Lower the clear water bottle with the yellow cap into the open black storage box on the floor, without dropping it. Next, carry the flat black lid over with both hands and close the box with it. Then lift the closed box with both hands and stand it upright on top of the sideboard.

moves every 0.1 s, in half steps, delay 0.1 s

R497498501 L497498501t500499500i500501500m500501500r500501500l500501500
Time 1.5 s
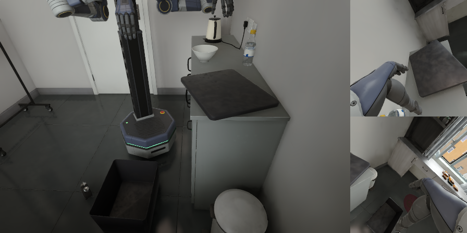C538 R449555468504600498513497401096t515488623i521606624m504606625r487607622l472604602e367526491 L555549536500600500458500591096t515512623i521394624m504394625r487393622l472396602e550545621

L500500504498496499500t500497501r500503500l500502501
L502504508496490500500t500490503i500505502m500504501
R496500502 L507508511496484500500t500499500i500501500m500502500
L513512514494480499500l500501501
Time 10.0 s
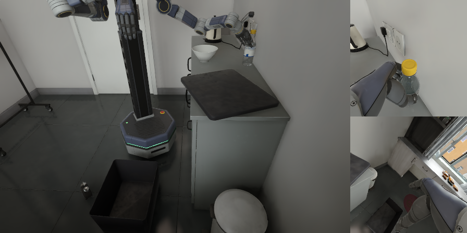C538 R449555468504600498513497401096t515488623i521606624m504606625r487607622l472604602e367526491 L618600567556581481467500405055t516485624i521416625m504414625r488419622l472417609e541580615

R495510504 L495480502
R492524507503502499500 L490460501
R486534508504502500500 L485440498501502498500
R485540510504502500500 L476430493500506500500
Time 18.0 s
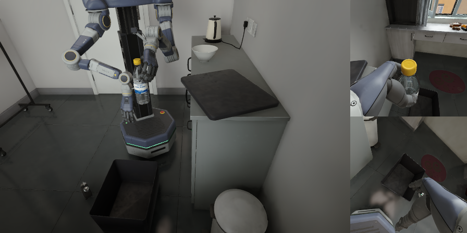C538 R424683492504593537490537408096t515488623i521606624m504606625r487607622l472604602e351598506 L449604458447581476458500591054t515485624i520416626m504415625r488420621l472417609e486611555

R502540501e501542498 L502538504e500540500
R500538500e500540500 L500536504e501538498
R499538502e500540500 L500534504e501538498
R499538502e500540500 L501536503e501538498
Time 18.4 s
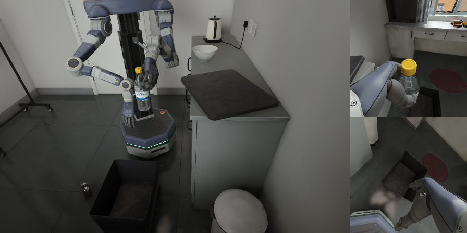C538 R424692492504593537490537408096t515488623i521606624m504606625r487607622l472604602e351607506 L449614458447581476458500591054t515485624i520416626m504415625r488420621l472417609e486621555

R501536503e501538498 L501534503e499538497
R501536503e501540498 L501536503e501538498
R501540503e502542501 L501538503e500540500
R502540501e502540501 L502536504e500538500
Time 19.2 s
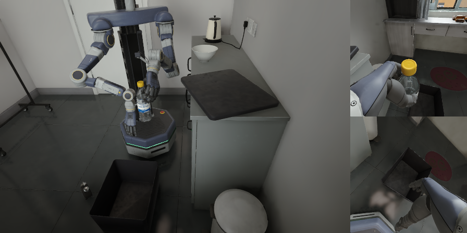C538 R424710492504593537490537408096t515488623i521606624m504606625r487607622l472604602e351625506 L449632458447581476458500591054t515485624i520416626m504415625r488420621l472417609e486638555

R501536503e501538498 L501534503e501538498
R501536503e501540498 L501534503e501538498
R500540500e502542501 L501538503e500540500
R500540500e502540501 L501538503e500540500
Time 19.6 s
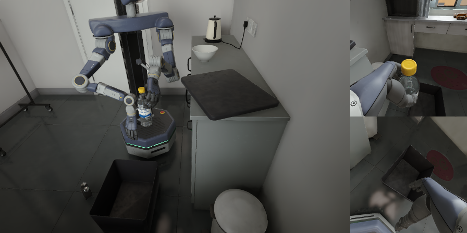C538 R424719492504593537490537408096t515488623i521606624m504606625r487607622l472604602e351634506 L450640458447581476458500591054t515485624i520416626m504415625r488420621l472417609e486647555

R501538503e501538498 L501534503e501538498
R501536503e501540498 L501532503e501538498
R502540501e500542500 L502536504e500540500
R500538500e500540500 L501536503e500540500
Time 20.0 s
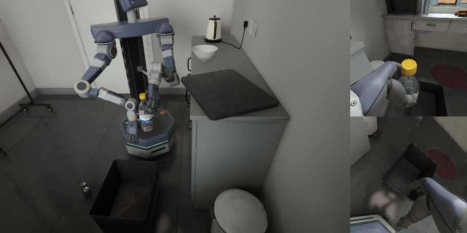C538 R424728492504593537490537408096t515488623i521606624m504606625r487607622l472604602e351643506 L450649458447581476458500591054t515485624i520416626m504415625r488420621l472417609e486656555

R499536502e500538500 L501534503e501538498
R501538503e500540500 L501536503e501538498
R501540503e503542499 L501538503e502540501
R502538501e501540498 L501536503e501538498
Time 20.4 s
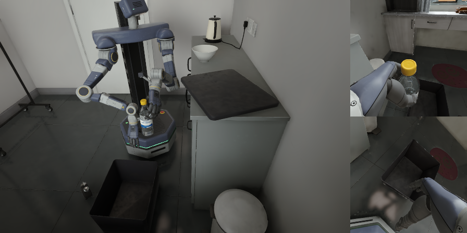C538 R424737492504593537490537408096t515488623i521606624m504606625r487607622l472604602e351652506 L449658458447581476458500591054t515485624i520416626m504415625r488420621l472417609e486665555

R500536500e501538498 L501534503e501538498
R499536502e500538500 L501534503e501538498
R499540502e500540500 L502536504e500540500
R501538503e500540500 L503536502e501540498
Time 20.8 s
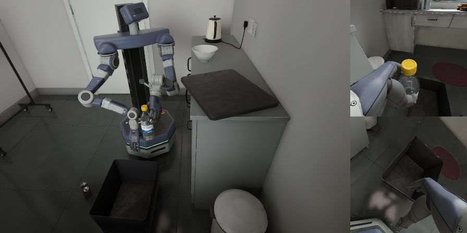C538 R424745492504593537490537408096t515488623i521606624m504606625r487607622l472604602e351660506 L449667458447581476458500591054t515485624i520416626m504415625r488420621l472417609e486674555

R502540501e502542501 L502538501e501540498
R500538500e500540500 L501536503e501540498
R499540502e500542500 L501538503e500540500
R499538502e500540500 L501536503e500540500
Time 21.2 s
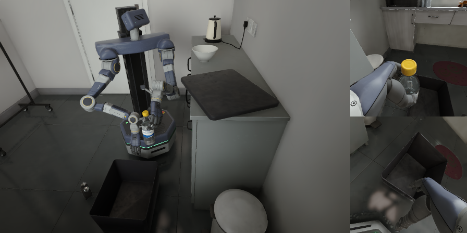C538 R424755492504593537490537408096t515488623i521606624m504606625r487607622l472604602e351670506 L450676458447581476458500591054t515485624i520416626m504415625r488420621l472417609e486683555

R502538501e501540498 L501534503e501538498
R502536501e501538498 L501532503e501538498
R500530500e499536497 L501528503e500536496
R499524502e497532498 L501520503e501530494
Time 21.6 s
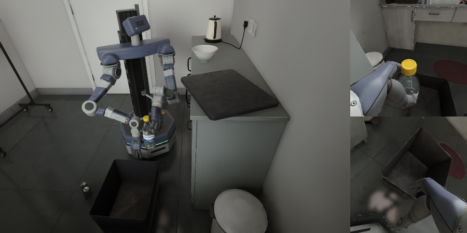C538 R424763492504593537490537408096t515488623i521606624m504606625r487607622l472604602e351678506 L450685458447581476458500591054t515485624i520416626m504415625r488420621l472417609e486692554

R501518503e498522499 L501514503e500520496
R501510503e500514500 L502508501e500512500
R502504501e502508501 Lt502480497i500511499m500507499r500502500
Re500502500
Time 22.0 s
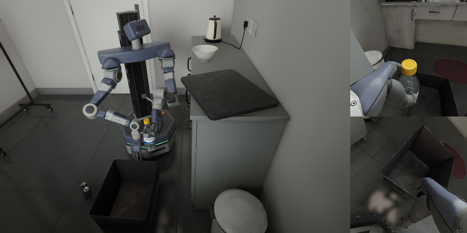C538 R424766492504593537490537408096t515488623i521606624m504606625r487607622l472604602e351682506 L450688458447581476458500591054t515485624i520416626m504415625r488420621l472417609e486695554

hold
R499500502 L501498503
hold
hold
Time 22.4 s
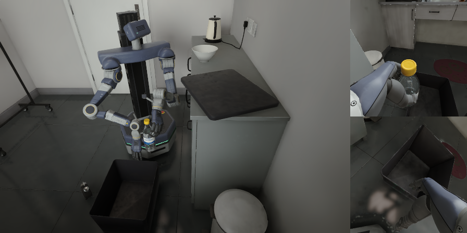C538 R424767492504593537490537408096t515488623i521606624m504606625r487607622l472604602e351682506 L450688458447581476458500591054t515485624i520416626m504415625r488420621l472417609e486695554

R498510499503500499500
R495524497508500498500
R493540496515500497500
R491554492520500497500
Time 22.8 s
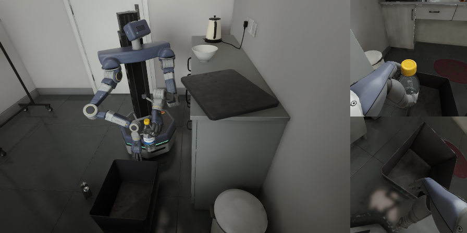C538 R423770492505591542490542410096t515488623i521606624m504606625r487607622l472604602e351683507 L450688458447581476458500591055t515485624i520416626m504415625r488420621l472417609e486695554

R491558495519500499500e520516502
R492556498514498499500
R495546504510498499500
R500534509
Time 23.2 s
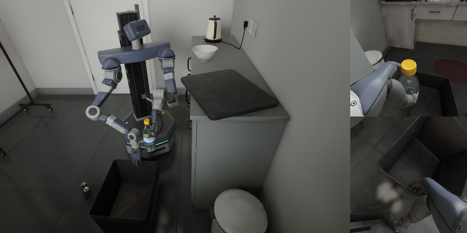C538 R421783492505584554492554416096t515488623i521606624m504606625r487607622l472604602e355688508 L450688458447581476458500591055t515485624i520416626m504415625r488420621l472417609e486695554

R501520514
R501506519
R502498524
R504498530
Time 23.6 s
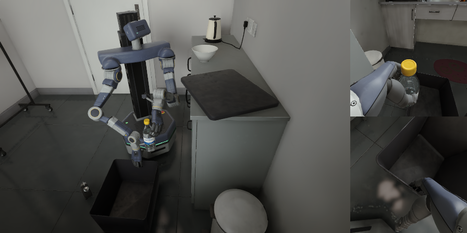C538 R421787495505584554492554417096t515488623i521606624m504607625r487607622l472604602e355689510 L450688458447581476458500591055t515485624i520416626m504415625r488420621l472417609e486695554

R504498534e496502502
R503496539m500499500e496502502
R503496539e496504507
R504498541e497508510
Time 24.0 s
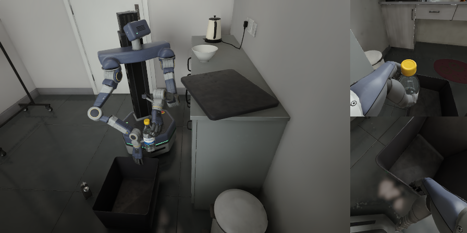C538 R422786502505584554492554416096t515488623i521606624m504607625r487607622l472604602e354690511 L450688458447581476458500591055t515485624i520416626m504415625r488420621l472417609e486695554

R504498541m500498500e498508508
R505498540m500498501
R504498537
R504496534
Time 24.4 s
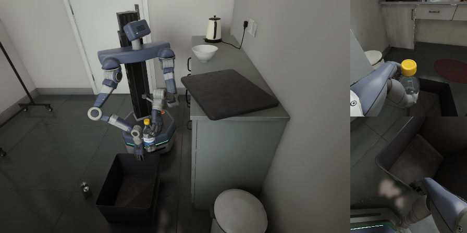C538 R423786511506584554492554416096t515488623i521606624m504607625r487607622l472604602e353692513 L450688458447581476458500591055t515485624i520416626m504415625r488420621l472417609e486695554

R504496530
R503498527m500498500
R501498526
R502498524
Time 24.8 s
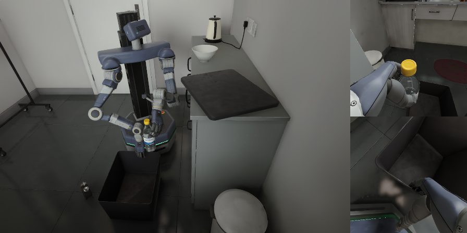C538 R424786517506584554492554416096t515488623i521606624m504607625r487607622l472604602e352693515 L450688458447581476458500591055t515485624i520416626m504415625r488420621l472417609e486695554

R503498520m500498500
R502498517
R501498514
R501498514
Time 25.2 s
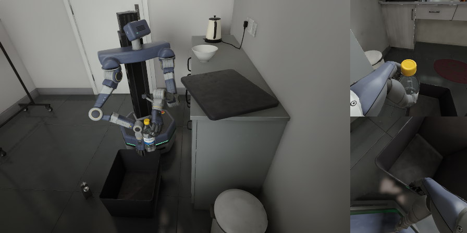C538 R424786521505584554492554416096t515488623i521606624m504606625r487607622l472604602e352694516 L450688458447581476458500591055t515485624i520416626m504415625r488420621l472417609e486695554

R501498510
R502500505
hold
hold
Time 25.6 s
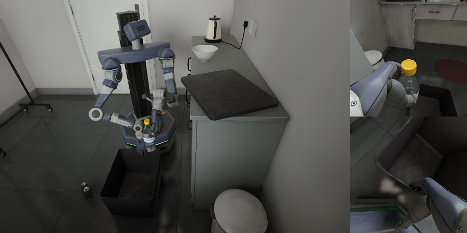C538 R425786523505584554492554416096t515488623i521606624m504606625r487607622l472604602e352695516 L450688458447581476458500591055t515485624i520416626m504415625r488420621l472417609e486695554

hold
hold
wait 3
R499490490e499490490
R499478481m500501500e496484486
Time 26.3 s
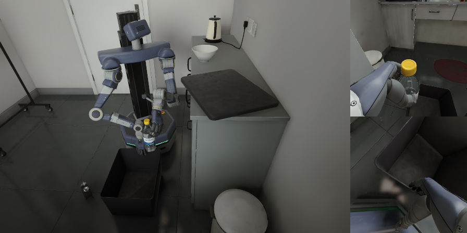C538 R425785523505584554492555417096t515488623i521606624m504605625r487607622l472604602e352694515 L450688458447581476458500591055t515485624i520416626m504415625r488420621l472417609e486695554

R499462481e492480486
R497446485e486476485
R496430486498502499500e478472485
R490420481497506498500e472468489
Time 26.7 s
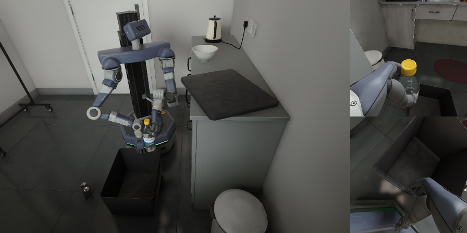C538 R424776519506584554492554416096t515488623i521606624m504606625r487607622l472604602e349689512 L450689458447581476458500591055t515485624i520416626m504415625r488420621l472417609e486695554

R478420462490512497500e461462496
R465428444485518494500
R457440430482524492500
R453450425479526493500
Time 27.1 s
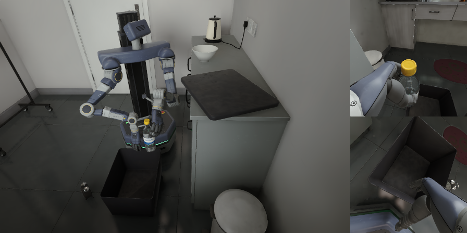C538 R419759508514588545484547413096t515488623i521606624m504606625r487607622l472604602e338680514 L450688458447581476458500591055t515485624i520416626m504415625r488420621l472417609e486695554

R451454424479526493500e451470525
R451454424479526493500e455472527
R451454424477526492500e462478531
R454454423477528492500e466484531
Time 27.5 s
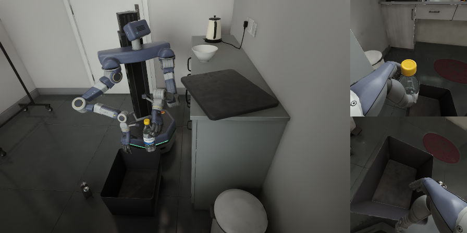C538 R408749490527593526468534411096t515488623i521606624m504606625r487607622l472604602e327674521 L450689458447581476458500591055t515485624i520416626m504415625r488420621l472417609e486695554

R453456425477528492500e472488530
R451456424477528492500e475490527 L499498502
R451454424477526492500e482492524 L489510503498502499500
R451454424477526492500e487498523 L476522505498504499500t501480496i501511499m500506499
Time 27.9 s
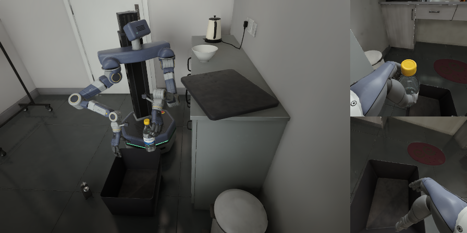C538 R398740472536593503452522415096t515488623i521606624m504606625r487607622l472604602e321672527 L449689458447581475458500591055t515485624i520416626m504415625r488420621l472417609e486696554

R453456425477528492500e493504517 L466536508500506500500
R455456426477528492500e496506511 L456546509500506500500
R454456423477526492500e501506507 L446558511500508500500
R454456423477526492500e503508502 L439566511499510502500
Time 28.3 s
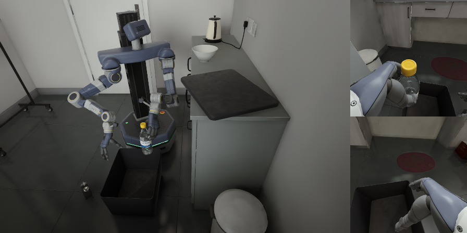C538 R387730454540589479436511424096t515488623i521606624m504606625r487607622l472604602e320672530 L440699459446581478462500593055t515485624i521416626m504415625r488419621l472417609e483700558

R455456426477528492500e506510497 L434570511499512502500
R456456427477528492500e509512492 L433572513500512500500
R458458428479526493500e515512486 L433568513500510500500
R459460431479524493500e516510484 L439566511500508500500
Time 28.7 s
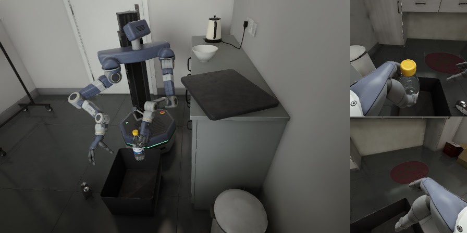C538 R377720436539581457422504438096t515488623i521606624m504606625r487607622l472604602e322674529 L425715461444581483471500596055t515485624i521416625m504415625r488419621l472417609e479703562

R465464441481522494500e514508483 L447556509498508499500
R470470451484518496500e514506483 L456546509498508499500
R480476463488514498500e513504485 L466534508499506502500
R485482473490510497500e512504486 L475524504499504502500
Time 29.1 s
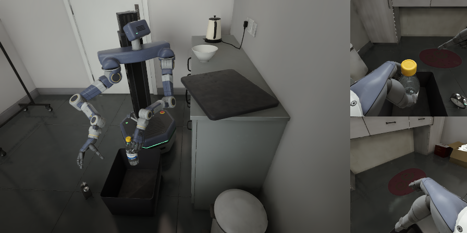C538 R369713422535573441414501450096t515488623i521606624m504606625r487607622l472604602e324675525 L414728463443581486477500597055t515485624i521417625m504415625r488419621l472417609e475704563

R492490486495506497500 L486512504
hold
hold
hold
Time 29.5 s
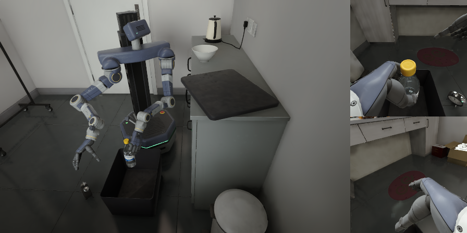C538 R367711419534571438412501453096t515488623i521606624m504606625r487607622l472604602e325676525 L411731464443581487478500598055t515485624i521417625m504415625r488419621l472417609e475704563

hold
hold
R501496503 L502494501
L501494498
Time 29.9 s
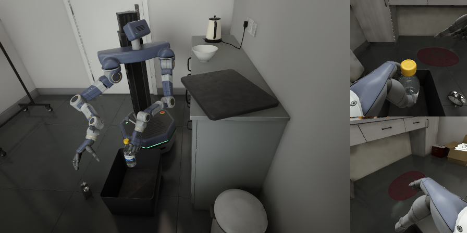C538 R367711419534571438412501453096t515488623i521606624m504606625r487607622l472604602e325676525 L411731464443581487478500597055t515485624i521417625m504415625r488419621l472417609e475704563

hold
hold
hold
R501500503 L501500503
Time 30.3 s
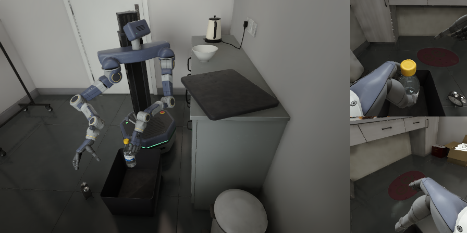C538 R367711420534571438412501453096t515488623i521606624m504606625r487607622l472604602e325676525 L411731463443581487478500597055t515485624i521417625m504415625r488419621l472417609e475704563

R501508503e501510498 L501508503e501510498
R501520503e501522498 L502518501e501522498
R500532500e501534498 L502530501e499534497
R500540500e503542499 L502538501e498540499
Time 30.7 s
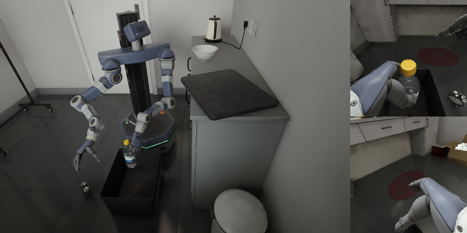C538 R367715420534571438412501453096t515488623i521606624m504606625r487607622l472604602e325680525 L411734463443581487478500597055t515485624i521416625m504415625r488419621l472417609e475708563

R501548503e504548500 L501548503e500542500
R501544503e503544499 L501542503e500540500
R499538502e501540498 L502536501t503480496e499538497
R499536502e501540498 L500532500e499538497
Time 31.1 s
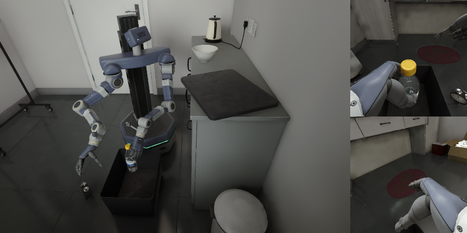C538 R367725420534571438412501453096t515488623i521606624m504606625r487607622l472604602e325690525 L411745464443581487478500597055t515485624i521416625m504415625r488419621l472417609e475718563

R501538503e501542498 L502534501e499538497
R502538501e501542498 L501536503e499538497
R502534501e501538498 L502534501e499538497
R502534501e501538498 L502534501e499538497
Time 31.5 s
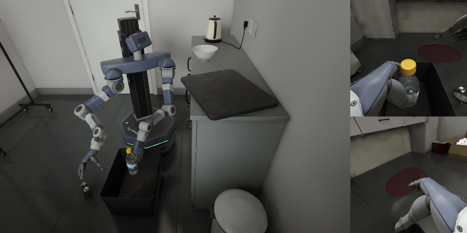C538 R367735420534571438412501453096t515488623i521606624m504606625r487607622l472604602e325699525 L411754464443581487478500597054t516485624i521416625m504415625r488420621l472417609e475727563

R501536503e501540498 L500534500e499538497
R499538502e501540498 L499536502e499540497
R499538502e501542498 L501536503e498540499
R500534500e501540498 L502534501t501480496i499511499r500503499e498538499
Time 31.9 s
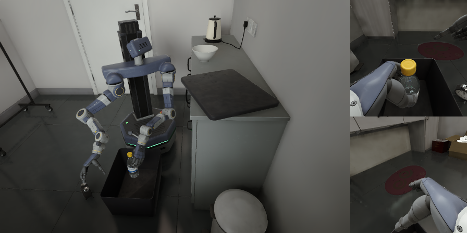C538 R367743420534571438412501453096t515488623i521606624m504606625r487607622l472604602e325708525 L411763463443581487478500597054t516485624i521416625m504415625r488420621l472417609e475736563

R500536500e501538498 L502534501e499538497
R501538503e501540498 L500534500e501538498
R501534503e501540498 L501534503e501538498
R500526500e499534497 L502524501e499536497
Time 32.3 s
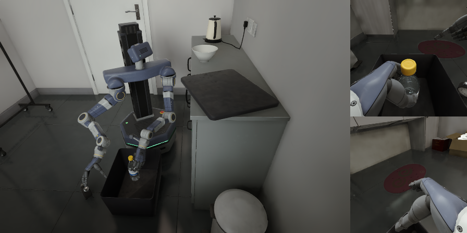C538 R368752420534571438412501453096t515488623i521606624m504606625r487607622l472604602e325717525 L411771463443581487478500597054t516485624i520416625m504415625r487420621l472417609e475744563

R500516500e498524496 L502514501e500528496
hold
Lt500480497r500502500
hold
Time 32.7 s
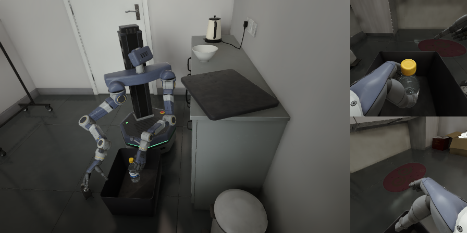C538 R367755420534571438412500453096t515488623i521606624m504606625r487607622l472604602e325719525 L411774463443581487478500597054t516485624i520416625m504415625r487420621l472417609e475748563

hold
hold
L502514501
L502534501
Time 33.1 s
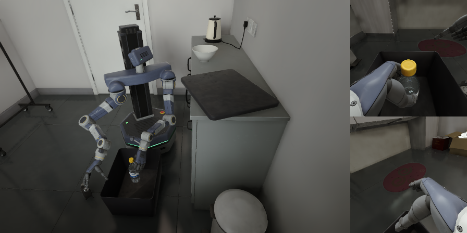C538 R367755420534571438412500453096t515488623i521606624m504606625r487607622l472604602e325720525 L411775463443581487478500597055t515485624i520416625m504415625r487420621l472417609e475748563

L499550502
L500558500
L502570501
L502574501
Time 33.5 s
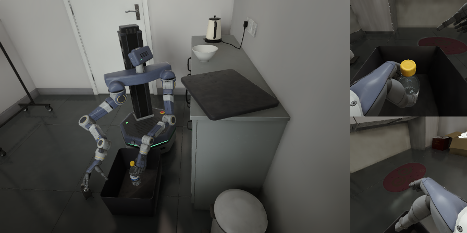C538 R367755420534571438412501453096t515488623i521606624m504606625r487607622l472604602e325720525 L411788463443581487478500598055t515485624i520416625m504415625r487420621l472417609e474749565

L502568501
L500556500
L500542500
L503528499
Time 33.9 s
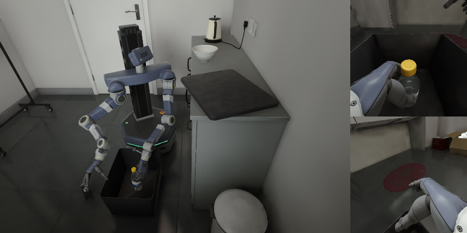C538 R367755420534571438412501453096t515488623i521606624m504606625r487607622l472604602e325720525 L411803463443581487478500598055t515485624i520416625m504415625r487420621l472417609e472749564

L503512499
L500502500
hold
hold
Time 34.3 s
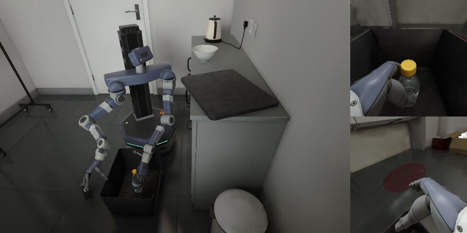C538 R367755420534571438412501453096t515488623i521606624m504606625r487607622l472604602e325720525 L411806463443581487478500598055t515485624i520416625m504415625r487420621l472417609e471748563

L502496501
L502500501
L502506501
L500508500
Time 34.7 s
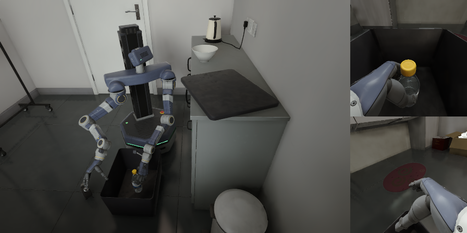C538 R367755420534571438412501453096t515488623i521606624m504606625r487607622l472604602e325720525 L411807463443581487478500597055t515485624i520416625m504415625r487420621l472417609e471748563

L500506500
L500506500
L501508503
L501510503
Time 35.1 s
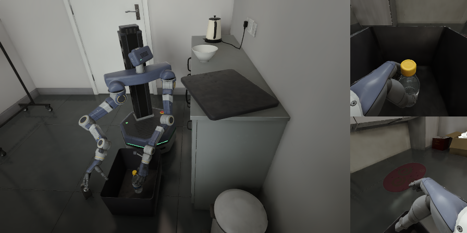C538 R367755420534571438412500453096t515488623i521606624m504606625r487607622l472604602e325720525 L411808463443581487478500597055t515485624i520416625m504415625r487420621l472417609e470747563

L502514504
L501496503500500500500
L502494504
hold
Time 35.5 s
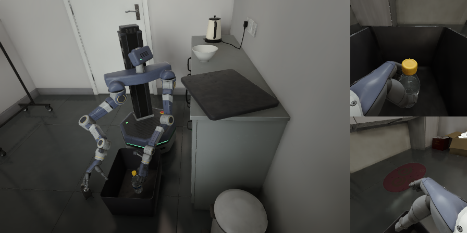C538 R367756420534571438412501453096t515488623i521606624m504606625r487607622l472604602e325720525 L411808463442581486478501598054t516485624i520416625m504415625r487420621l472417609e470748563

hold
hold
hold
L501500503501500498500t500486498i500508500m501504500
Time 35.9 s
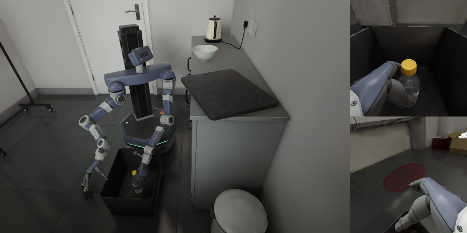C538 R367755420534571438412501453096t515488623i521606624m504606625r487607622l472604602e325720525 L411808463442581486478501597054t516485624i520416625m504415625r487420621l472417609e471748563

Lt500496500i500502500m500501500r500501500
Lt500501500i500499500m500499500r500499500l500499500
Lt500502500i500498500m500498500r500497500l500497500
Lt500503500i500497500m500497500r500496500l501498500
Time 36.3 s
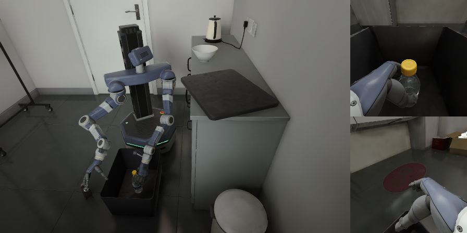C538 R367755420534571438412500453096t515488623i521606624m504606625r487607622l472604602e325720525 L411808463443581487478500597058t516488625i521415625m504413625r487419621l472417609e470748563

Lt500504500i500496500m500496500r500494500l500495500
Lt499516500i500490500m500487500r500487500l500491498
Li500485500m500487500r500486500l500490497
Li500491500m500492500l500491496
